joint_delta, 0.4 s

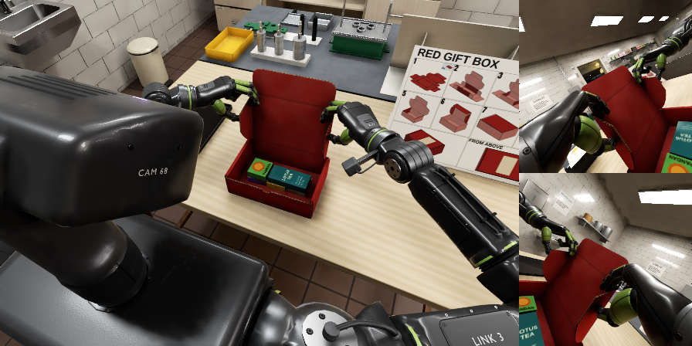R joints 68 60 -70 111 80 -16 7, 536 -111 1049, 38 55 -74, 57 49 66, 28, tips 14 25 123, 23 68 125, 7 68 124, -10 40 64, -21 39 58. L joints 40 45 -30 112 74 -40 -3, 534 105 1048, 38 -55 -75, -56 50 -65, 44, tips 13 -16 124, 23 -76 125, 6 -76 125, -10 -40 65, -21 -39 59. Torso joints 406. Base. Camera -20 -199 1549, 57 29 -77, 40 -92 -5

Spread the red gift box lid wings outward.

R556493559442776339204509t501494501i500503501m499505502r500500501l500500501 L620518495443646375377507t502502500i500496500m500496500r500500500l500500501 B500500500
